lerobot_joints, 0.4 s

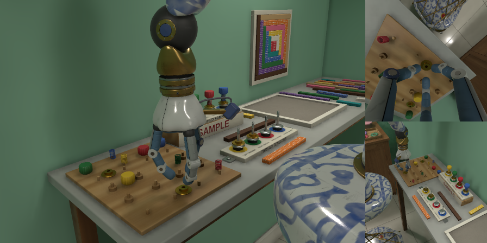R joints -35 23 2 128 -2 30 -73, 344 206 50, 0 -1 -100, -36 93 -1, 26, tips 0 -21 146, 18 10 147, -18 10 146. Torso joints 529. Base. Camera -80 468 314, 80 -51 -32, -54 -84 -4
{"j1.pos": -34.9, "j2.pos": 22.8, "j3.pos": 1.5, "j4.pos": 128.1, "j5.pos": -2.2, "j6.pos": 29.7, "j7.pos": -72.8, "grip.pos": 18, "thumb_x.pos": 0.0, "thumb_y.pos": -21.0, "thumb_z.pos": 146.2, "index_x.pos": 18.3, "index_y.pos": 10.4, "index_z.pos": 146.6, "middle_x.pos": -18.4, "middle_y.pos": 10.3, "middle_z.pos": 146.4, "t1.pos": 529.4, "forward.pos": 0.0, "left.pos": 0.0, "turn_left.pos": 0.0}

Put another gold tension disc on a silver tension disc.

{"j1.pos": -34.7, "j2.pos": 23.3, "j3.pos": 1.6, "j4.pos": 128.4, "j5.pos": -2.1, "j6.pos": 28.8, "j7.pos": -72.8, "grip.pos": 19, "thumb_x.pos": 0.0, "thumb_y.pos": -20.7, "thumb_z.pos": 146.2, "index_x.pos": 18.1, "index_y.pos": 10.2, "index_z.pos": 146.2, "middle_x.pos": -18.5, "middle_y.pos": 10.3, "middle_z.pos": 146.4, "t1.pos": 529.3, "forward.pos": 0.0, "left.pos": 0.0, "turn_left.pos": 0.0}
